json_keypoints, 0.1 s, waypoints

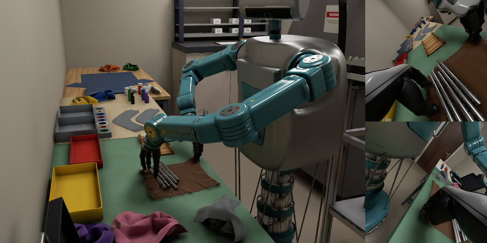R 288 -135 21, 0 6 -100, 5 100 6, 0, tips 11 53 119, 21 45 122, 3 58 126. L 494 -28 38, 0 0 -100, -20 98 0, 57, tips 15 -11 125, 21 -83 126, 4 -82 125. Base. Camera 712 1114 589, -27 -91 -31, -96 28 0
{"right": {"points": [287.5, -141.7, 140.8, 287.6, -144.7, 20.5, 288.5, -124.8, 21.6], "thumb": [10.6, 53.2, 118.6], "index": [20.6, 45.4, 121.6], "middle": [2.9, 57.5, 125.9]}, "left": {"points": [494.5, -27.1, 158.1, 486.5, 10.1, 38.0, 501.9, -65.2, 38.3], "thumb": [14.9, -10.8, 124.6], "index": [20.8, -82.8, 125.6], "middle": [3.8, -82.5, 125.4]}, "base": [0.0, 0.0, 0.000]}

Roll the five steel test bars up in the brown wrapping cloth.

{"right": {"points": [287.7, -141.3, 140.7, 287.8, -144.3, 20.4, 288.8, -124.4, 21.5], "thumb": [18.6, 67.2, 110.1], "index": [19.5, 35.1, 115.8], "middle": [4.5, 44.5, 119.6]}, "left": {"points": [488.3, -44.8, 168.1, 480.4, -6.6, 47.5, 496.8, -86.9, 48.8], "thumb": [14.9, -9.5, 124.6], "index": [20.7, -85.1, 125.6], "middle": [3.8, -84.9, 125.5]}, "base": [-0.2, 0.0, 0.000]}
